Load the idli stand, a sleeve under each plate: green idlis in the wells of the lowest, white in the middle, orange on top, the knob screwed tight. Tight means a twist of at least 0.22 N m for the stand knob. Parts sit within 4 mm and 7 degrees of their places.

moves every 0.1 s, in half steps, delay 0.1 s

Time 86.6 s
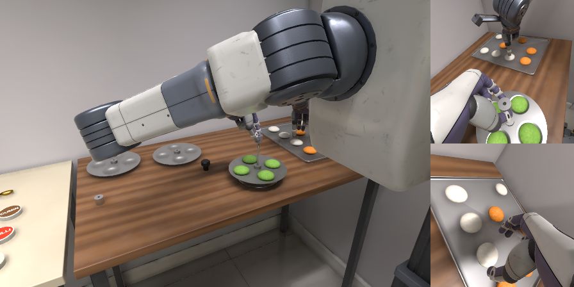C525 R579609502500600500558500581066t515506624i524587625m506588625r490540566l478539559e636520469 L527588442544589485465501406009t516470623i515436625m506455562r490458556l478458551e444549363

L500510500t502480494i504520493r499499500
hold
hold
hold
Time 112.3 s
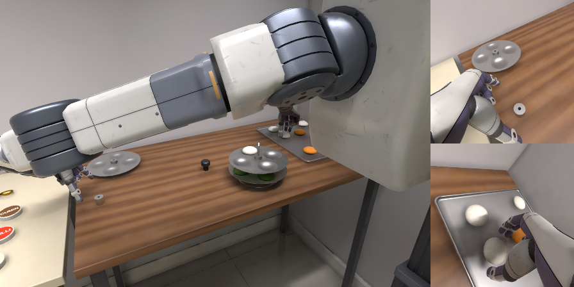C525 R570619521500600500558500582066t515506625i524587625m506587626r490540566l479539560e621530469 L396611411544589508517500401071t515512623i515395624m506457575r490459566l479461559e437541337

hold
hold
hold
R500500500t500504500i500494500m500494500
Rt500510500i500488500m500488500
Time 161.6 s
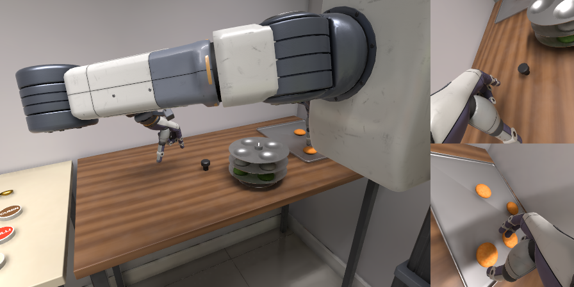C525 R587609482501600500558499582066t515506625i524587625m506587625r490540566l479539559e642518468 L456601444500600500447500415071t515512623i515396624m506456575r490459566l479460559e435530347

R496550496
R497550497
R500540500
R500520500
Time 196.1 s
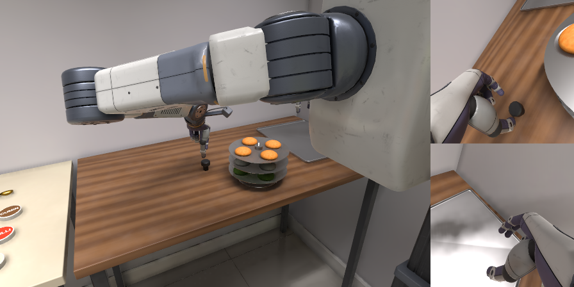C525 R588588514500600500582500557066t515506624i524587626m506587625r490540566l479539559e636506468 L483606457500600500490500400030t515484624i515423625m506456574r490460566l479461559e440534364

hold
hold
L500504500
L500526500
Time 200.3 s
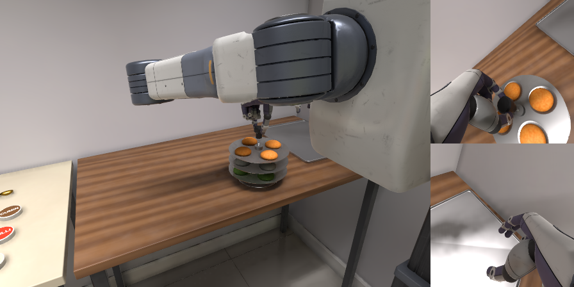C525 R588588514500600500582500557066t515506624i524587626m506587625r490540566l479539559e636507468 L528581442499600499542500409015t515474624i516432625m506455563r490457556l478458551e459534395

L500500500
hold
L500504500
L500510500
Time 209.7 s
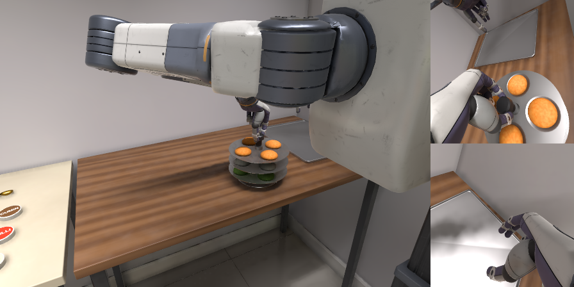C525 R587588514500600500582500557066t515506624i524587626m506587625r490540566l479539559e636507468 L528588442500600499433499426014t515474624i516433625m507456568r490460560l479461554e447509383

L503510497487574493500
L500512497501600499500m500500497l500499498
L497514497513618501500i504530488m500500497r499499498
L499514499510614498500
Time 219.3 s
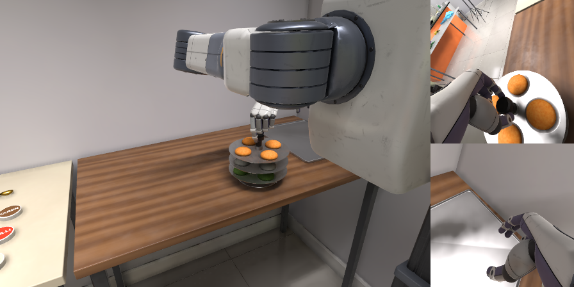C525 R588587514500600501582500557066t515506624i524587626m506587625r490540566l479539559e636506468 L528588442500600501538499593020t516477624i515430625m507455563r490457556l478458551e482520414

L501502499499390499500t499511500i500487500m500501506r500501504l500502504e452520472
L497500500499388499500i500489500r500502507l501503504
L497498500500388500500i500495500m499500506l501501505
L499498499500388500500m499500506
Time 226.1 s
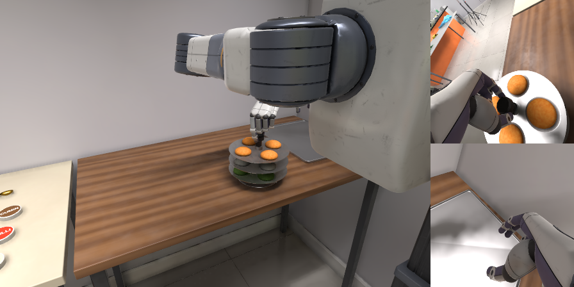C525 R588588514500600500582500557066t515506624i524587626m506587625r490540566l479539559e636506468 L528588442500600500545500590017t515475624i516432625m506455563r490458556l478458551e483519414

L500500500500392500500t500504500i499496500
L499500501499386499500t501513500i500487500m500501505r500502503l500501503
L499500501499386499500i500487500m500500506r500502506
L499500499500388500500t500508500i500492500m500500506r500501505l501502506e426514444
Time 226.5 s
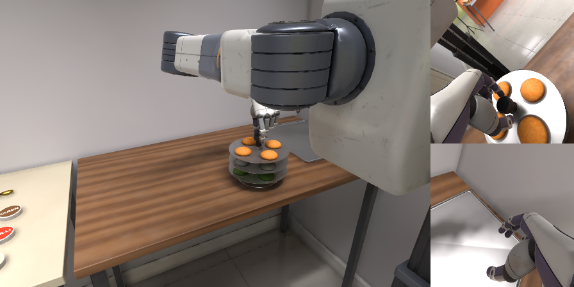C525 R587588514500600500582500557066t515506624i524587626m506587625r490540566l479539559e636506468 L528588442500600500464500593032t515486624i515420625m506456567r490459558l478459553e472522408

Re499502501 L500500497501390499500m500500506r500500503l501501504
L501500499501388499500m500501505r500500502l500500503e423500430
L501500499501388499500r500500502l500500502
L500496500501388499500m500500502r500500502e437472430
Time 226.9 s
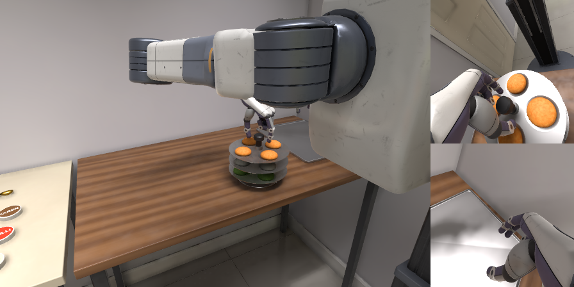C525 R587588514500600500582500557066t515506624i524587626m506587625r490540566l479539559e636506468 L528588442499600500407499537036t515488624i515418625m506457573r490459562l478460557e456522394

L500502497501392499500r500500502
L500500500501398499500r500500502l500500501e470430457
L501498499501422499500r500500502e494408480
L501498499501450499500e510416498
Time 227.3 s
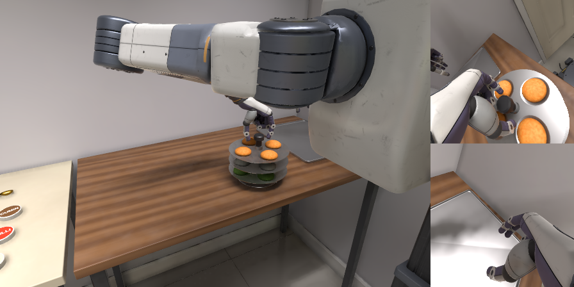C525 R587587514500600501582500557066t515506624i524587626m506587625r490540566l479539559e636506468 L528588442499600500406500466036t515488624i515418625m506456574r490459565l478460559e449508386

L503500500500464500500e520430508
L500498503500466500500r500500501
L499502499500466500500
L500500497500466500500e530446512
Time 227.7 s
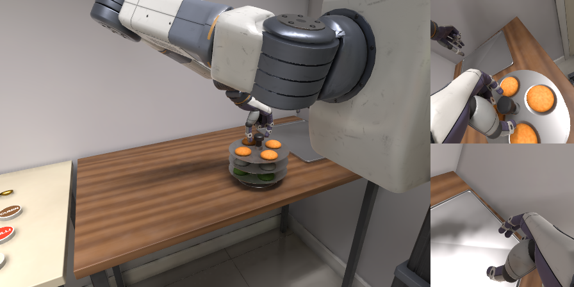C525 R587588514500600500582500557066t515506624i524587626m506587625r490540566l479539559e636506468 L528588442500600500418500442036t515488624i515418625m506456574r490459566l478460559e455493388

L503500497499462499500
L501502499499450499500
L499500501500440500500
L496498504501432501500e477572495
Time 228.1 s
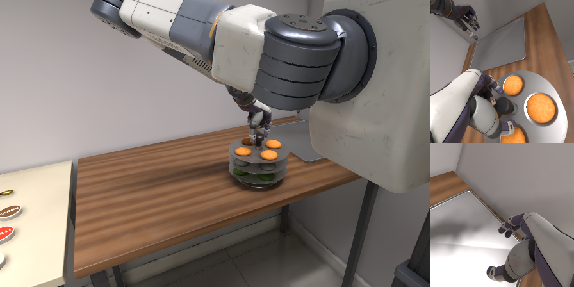C525 R588588514500600500582500557066t515506624i524587626m506587625r490540566l479539559e636506468 L528588441500600499443499418036t515488624i515418625m506456574r490459566l478460559e451501386

L499498504501418501500
L503500503501400501500e520552542
L503500500500390500500
L501500501500388500500e563536576
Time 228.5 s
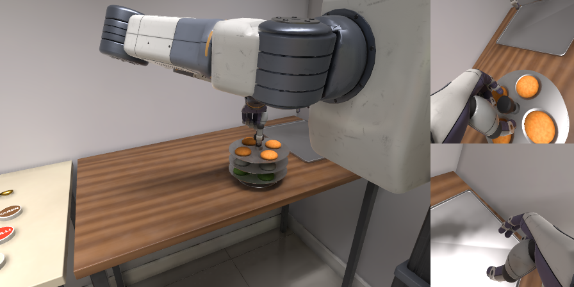C525 R588587514500600500582500557066t515506624i524587626m506587625r490540566l479539559e636506468 L528588442500600500510500400036t515488624i515418625m506456574r490459566l478460559e454512393

L500502500499388501500
L500502500500392503500e577538570
L501502499500426503500
L504500499499470501500
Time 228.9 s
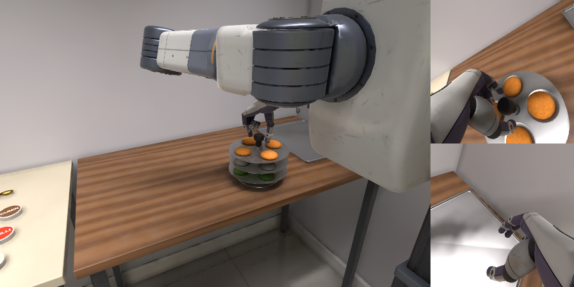C525 R588588514500600500582500557066t515506624i524587626m506587625r490540566l479539559e636506468 L528588442500600501573500432036t515488624i515418625m506456574r490459566l478460559e468520406

hold
L499502499
hold
hold
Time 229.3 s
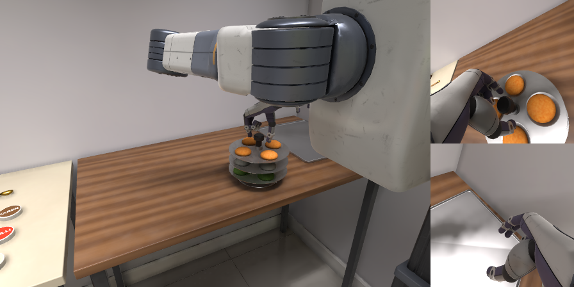C525 R587588514500600500582500557066t515506624i524587626m506587625r490540566l479539559e636506468 L528588442500600500575500434036t515488624i515418625m506456574r490459566l478460559e469520406

Lt500490500i500510500
L500498500t500488500i500512500
L500496500t500488500i500512500
Lt500490500i501512500
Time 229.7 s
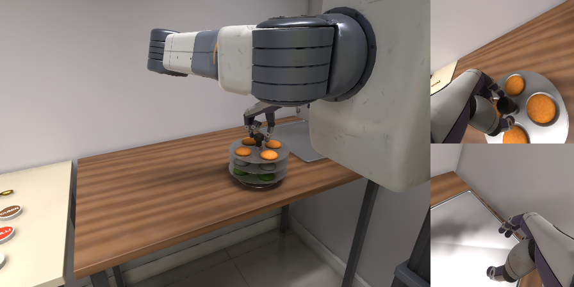C525 R588588514500600500582500557066t515506624i524587626m506587625r490540566l479539559e636506468 L528587442500600500575500434020t515478624i515429626m506456574r490459566l478460559e469520406

L500500500500514500500t500491500i500506500
L500502500500548500500t501500500i501505499
L500506500500580500500t501489497i502516495m500500498r500500498l501500499
L499508499500592500500t502477492i504526490m500500497r500500497l501500497
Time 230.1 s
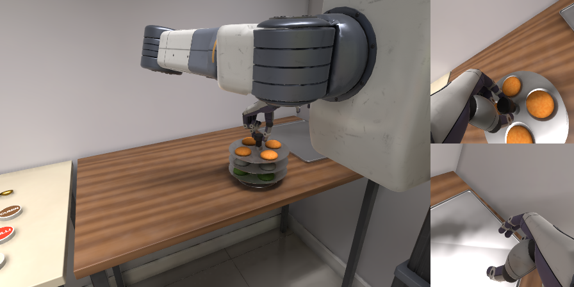C525 R588588514500600500582500557066t515506624i524587626m506587625r490540566l479539559e636506468 L528588442500600500550500413017t515476624i515432626m506456574r490459566l478460559e463517401

L500508497500594500500t502471490i505529488m500500497
L500508497500594500500t502470489i506531488m500500497r500500497
L500510497499594499500m500500497r500500497l501500498
L500510497499594499500m500500497l501499498
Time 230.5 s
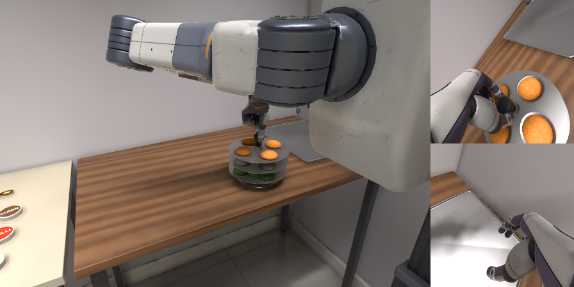C525 R588588514500600500582500557066t515506624i524587626m506587625r490540566l479539559e636506468 L528588442499600500483500402015t516474624i515433625m507456570r490460562l479460556e451512388

L500512497499594499500m500500497r500500497l500499498
L500512497496592499500
L496510507494574494500t502472490m500500497r500499497l500500498
L499510507479544485500
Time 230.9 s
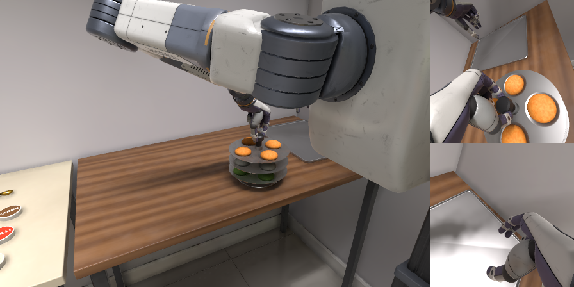C525 R587588514500600500582500557066t515506624i524587626m506587625r490540566l479539559e636506468 L528588442501600499426500432015t516474624i515433625m507456566r490459559l479459554e452497387

L508508491469548483500m500500497r500499498l500499498
L505510486481590490500
L498514490508634497500i505529488m500499498r499499498
L497516497527648498500
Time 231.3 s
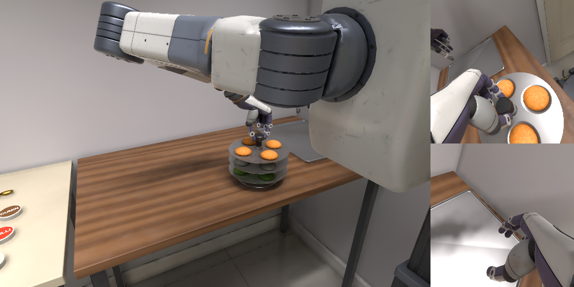C525 R587588514500600500582500557066t515506624i524587626m506587625r490540566l479539559e636506468 L528588442500600492401499483015t514475624i515434625m507456563r490458557l478458552e451514389

L497516497518632496500
L497514497503592497500
L497514500497558500500
L497512500497540503500t508470490r500499499l500500499
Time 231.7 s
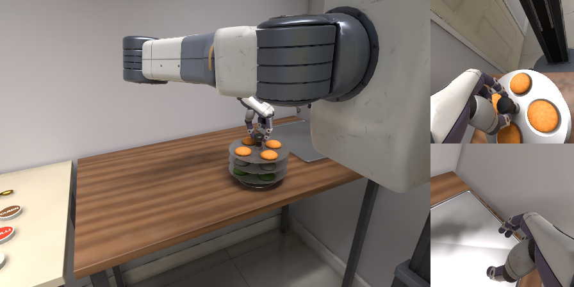C525 R588588514500600500582500557066t515506624i524587626m506587625r490540566l479539559e636506468 L528588442501600501415500553014t512474623i522434625m507455563r490458556l478458552e458523397

L497512500497534503500
L497512500499532501500t510470490i499530487
L497512500499532501500
L497512500499532501500
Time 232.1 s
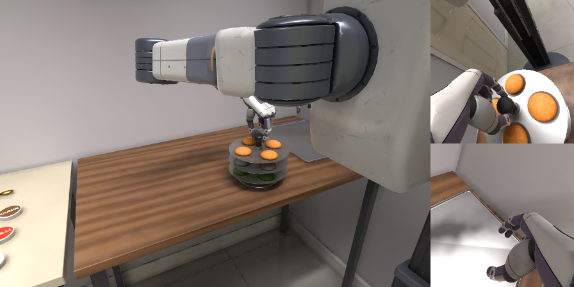C525 R588587513500600501582500557066t515506624i524587626m506587625r490540566l479539559e636506468 L528588442501600501431500572015t516475624i515434625m507455563r490457555l478458551e463524401

L499510501499542501500t505470490i505528489
L497512500497566503500
L497512500497586503500
L494512500499594501500t501470489i503530488
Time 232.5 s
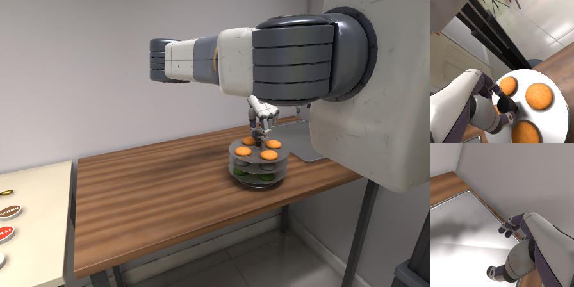C525 R588588514500600500582500557066t515506624i524587626m506587625r490540566l479539559e636506468 L529588442501600501470499595015t519475624i518433625m507455563r490457555l478458551e472524408

L494512500499594501500
L496510501497594503500
L496510501499594504500
L496510501500582503500t508471490i499531487
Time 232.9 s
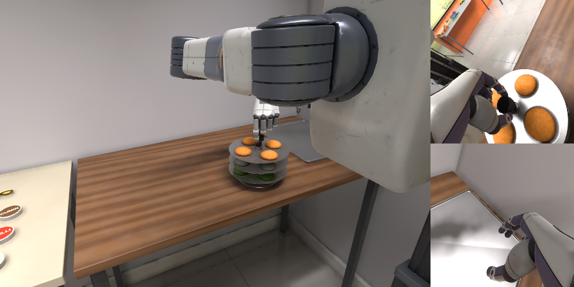C525 R588587514500600500582500557066t515506624i524587626m506587625r490540566l479539559e636506468 L528588442501600500538500593014t513474624i522434626m507455563r490457555l478458551e482523414

L496510501499548501500
L499510501
Li505529489
hold
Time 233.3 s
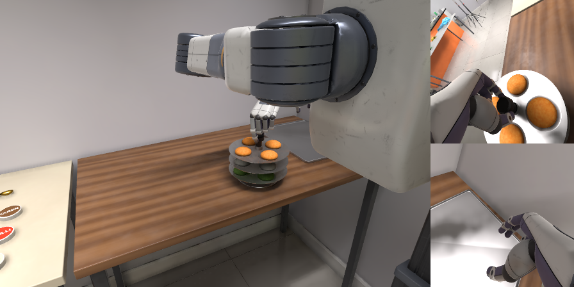C525 R588587513500600501582500557066t515506624i524587626m506587625r490540566l479539559e636506468 L528588441501600500557500582015t518475624i516434625m507455563r490457555l478458551e483522414

L500500503500500500500t502480494i502520494
L496500504t502495499i493506498e501492501
L496500504500484500500t503502500i492499499e503480503
L499500501500442500500t502504500i498497499e491486497
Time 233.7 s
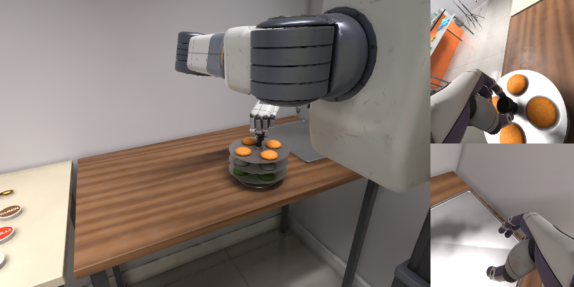C525 R587588514500600500582500557066t515506624i524587626m506587625r490540566l479539559e636506468 L528588442501600500554500584017t516476624i515432626m507455563r490457555l478458551e483520415

L500500500501406501500t502506500i500494500m500500501r500500501l500500501
L500500500500388500500t500514500i499486500m500501505r500501504l500501504
L500500500499388499500t498511500m500502507r500503505l501503504e442520463
L499500499499390499500t498506500i500493500m500502508r500502506l501501504
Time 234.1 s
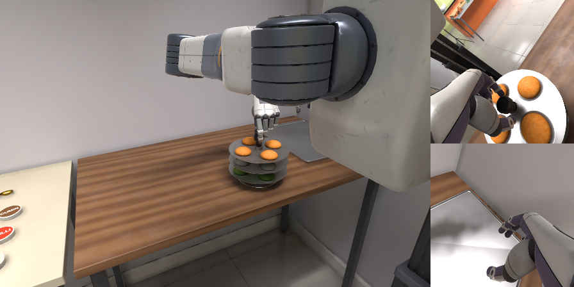C525 R588588514500600500582500557066t515506624i524587626m506587625r490540566l479539559e636506468 L528588442500600501481500598034t517487624i515419625m507456567r490459559l478460554e474523410

L500500497500388500500m499500506r500501503
L500500497500388500500m499499504r500500502l500500502
L501498499499388499500t499500500i500501500m500499503r500500502e423504427
L500500500500388497500r500501503l500500502
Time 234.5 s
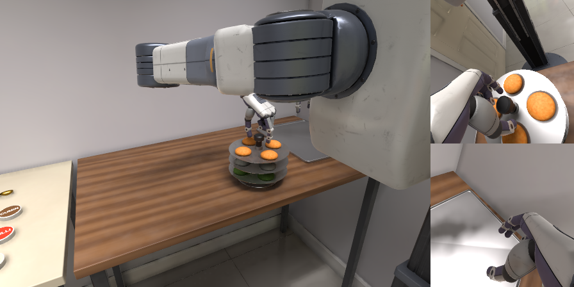C525 R588588514500600500582500557066t515506624i524587626m506587625r490540566l479539559e636506468 L528588442499600500414499551036t516488624i515418625m506456573r490460563l478460556e458526397

L500500500501392499500m500500501r500500502e437484427
L501498499501396499500r500500502l501500502
L503498497500406500500e466438458
L501498499500422500500r500500501e490406485
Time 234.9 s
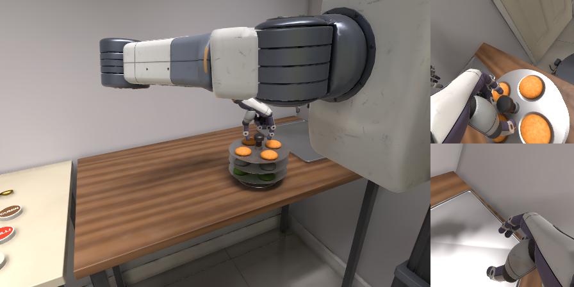C525 R587587514500600500582500557066t515506624i524587626m506587625r490540566l479539559e636506468 L528588442499600500403499478036t515488624i515419625m506456574r490460565l479460559e448519385

L500498500501438499500l500501501e506400497
L501502499501446499500e508434500
L501500499500448500500l500500501e504468499
L501498499500448500500
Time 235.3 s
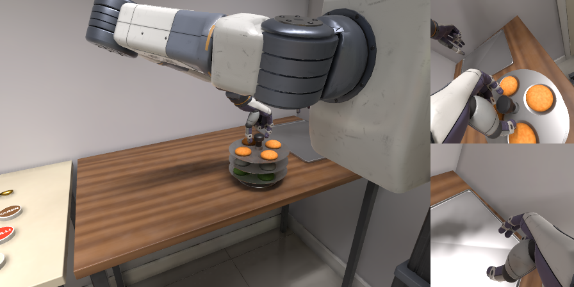C525 R588588514500600500582500557066t515506624i524587626m506587625r490540566l479539559e636506468 L528588442499600500421500439036t515488624i515419625m506456574r490460566l478461559e449504384

L501500499500444500500
L501500501500438500500
L499500504500434500500
L500500503500420500500e509552520
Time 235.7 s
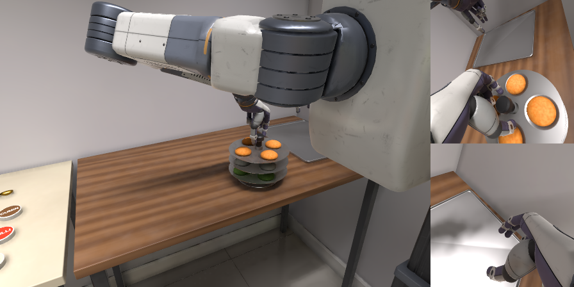C525 R587588514500600500582500557066t515506624i524587626m506587625r490540566l479539559e636506468 L528588441499600499455499411036t515488624i515419625m506456574r490460566l478461560e447512384

L501500501500402500500
L501500501501390501500e547544566
L501500501501388501500
L501500501501386501500e579540580
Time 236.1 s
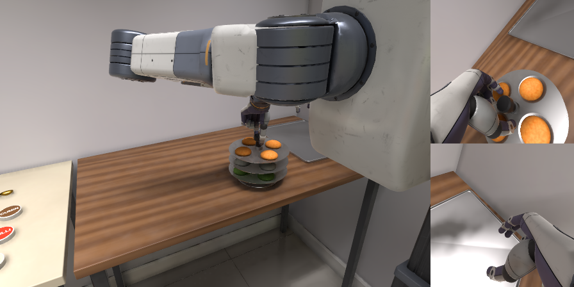C525 R587588514500600500582500557066t515506624i524587626m506587625r490540566l479539559e636506468 L528588442500600500530500405036t515488624i515419625m506456574r490460566l478461560e457522395

L501502501499392501500e583518575
L500500500499426501500e561498552
L501500499499468501500
hold
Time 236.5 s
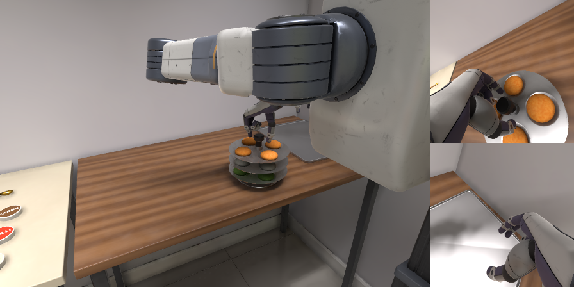C525 R588588514500600500582500557066t515506624i524587626m506587625r490540566l479539559e636506468 L528588442500600500575500434036t515488624i515419625m506456574r490460566l478461560e468524405

L499500499499500501500
hold
Lt500496500i500504500
Lt500488500i500512500
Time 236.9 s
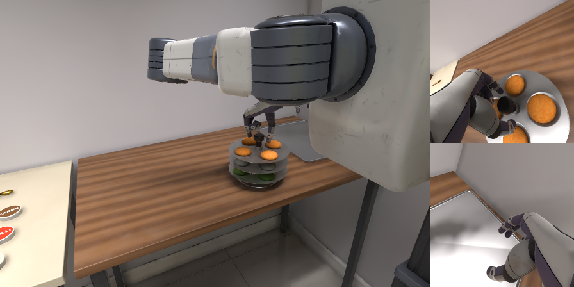C525 R587588514500600500582500557066t515506624i524587626m506587625r490540566l479539559e636506468 L528588442500600500575500434035t515488624i515419625m506456574r490460566l478461560e468524406

L500498500i500512500
Lt500489500i500512500
L500498500500502500500t500491500i500508500
L499500501500532500500t500495501i500501500
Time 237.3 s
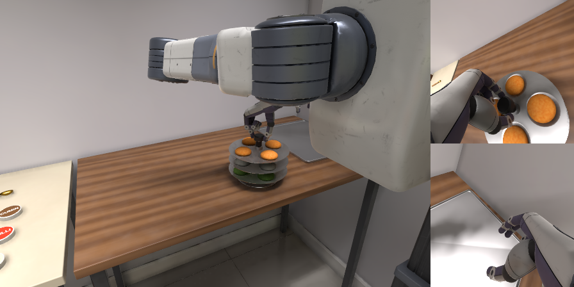C525 R587588514500600500582500557066t515506624i524587626m506587625r490540566l479539559e636506468 L528588442500600500575500433017t515476624i515431626m506457574r490460566l478461560e468524406

L499504501500568500500t500494498i501510497m500500499l501500499
L500508500500588500500t502482495i504522493m500500497r500500497l501500497
L499512499500594500500t502471489i505531488
L499510499499594499500m500500497r500500497
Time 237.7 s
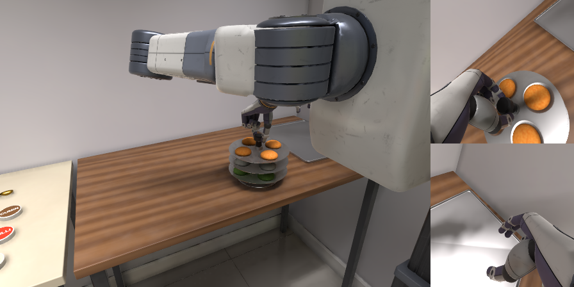C525 R588588514500600500582500557066t515506624i524587626m506587625r490540566l479539559e636506468 L528588442499600500526500404016t515475624i518433625m506456572r490460564l479461558e457519396

L500510497499596499500t503470489i503530488m500500497r500500497l501500497
L501510499499594499500t506471490m500500497
L499512499499594499500t509471490m500500497r500500497
L494512497499594499500t507471490m500500497r500499497l500500498
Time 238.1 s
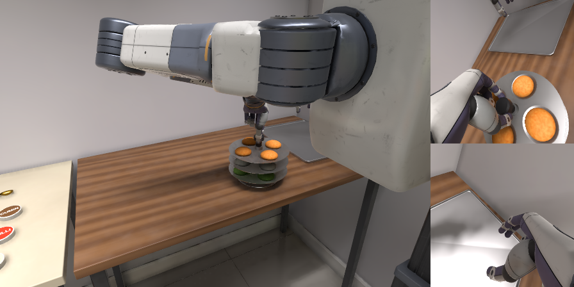C525 R588588514500600500582500557066t515506624i524587626m506587625r490540566l479539559e636506468 L529588442499600500457500410015t516475624i515433625m506456568r490460561l479461555e448512384

L496512499496586496500
L497510506489562489500t502471490m500500497r500499497l500500498
L504510496476550485500
L504510490483578492500
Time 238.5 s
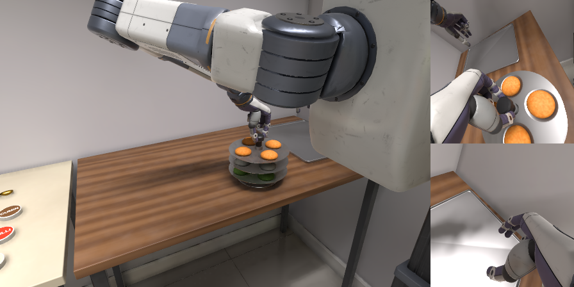C525 R588588514500600500582500557066t515506624i524587626m506587625r490540566l479539559e636506468 L529588442503600492419498441015t518475624i515434625m506456565r490459557l479461553e450504386

L500514492504616499500t500470489m500499498r499499499l500499499
L497516497521638498500
L497514500517626497500
L497514500506606497500t501471490m500499499r500498499l500499499
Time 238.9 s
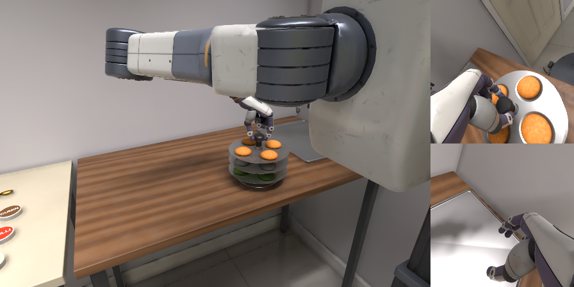C525 R588587513500600501582500557066t515506624i524587626m506587625r490540566l479539559e636506468 L528588442500600501403499524015t518475624i515433625m506455563r490459557l478460552e454522392

L497514503499596499500
L497512503497596500500
L500512503499594501500
L500512503499594501500
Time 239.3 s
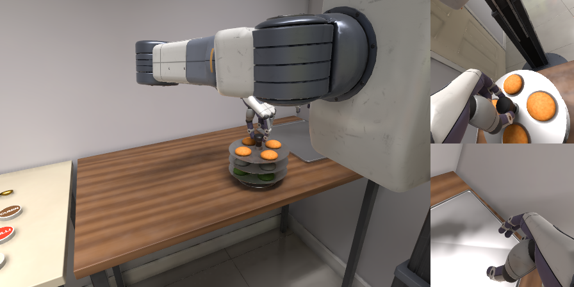C525 R588588513500600501582500557066t515506624i524587626m506587625r490540566l479539559e636506468 L528588442501600501441500581016t518475624i515433625m506455562r490457556l478459551e466525403

L500512503499594501500
L500514503499594501500
L500512503499594501500
L500512503499594501500
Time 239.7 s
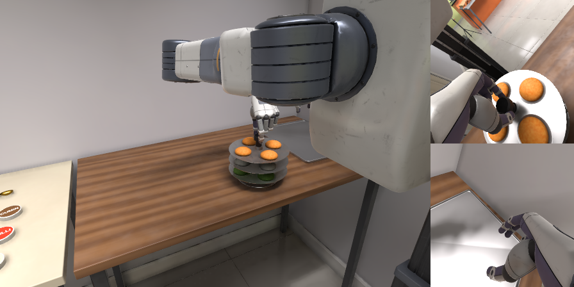C525 R588587513500600501582500557066t515506624i524587626m506587625r490540566l479539559e636506468 L528589442501600501507499600016t518474624i515433625m506455562r490457556l478459551e478525411

L501512501499596501500
L501512501499578501500
L501512501499542501500
hold
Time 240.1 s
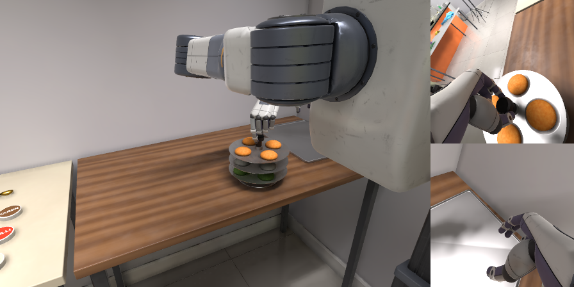C525 R588587513500600501582500557066t515506624i524587626m506587625r490540566l479539559e636506468 L528589442500600500556500583016t519475624i515433625m506455562r490457556l478459551e483523414

Lt499472490l500499500
hold
L500500503t499484496i503518495
L501500501t500498500i500502500l500501500e500488500
L500502500500480500500t500502500i500498500e501484501
